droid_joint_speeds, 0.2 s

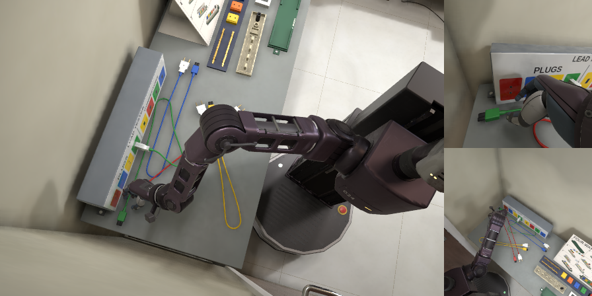R joints -51 133 -3 96 -132 49 4, 497 -527 870, 56 -17 -81, -22 -97 5, 15, tips 13 20 104, 13 59 106, 5 37 62, -8 34 55, -18 32 50. Torso joints 590. Base. Camera 474 -284 1915, -26 -11 -96, -59 80 6

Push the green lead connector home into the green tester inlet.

[-0.46, 0.05, 0.23, -0.38, 0.03, -0.12, 0.04, 0.94, -0.001, 0.025, -0.005, 0.003, -0.026, -0.005, 0.000, 0.000, 0.000, 0.000, 0.000, 0.000, 0.000, 0.000, 0.000, 0.001, 0.000, 0.000, 0.00]
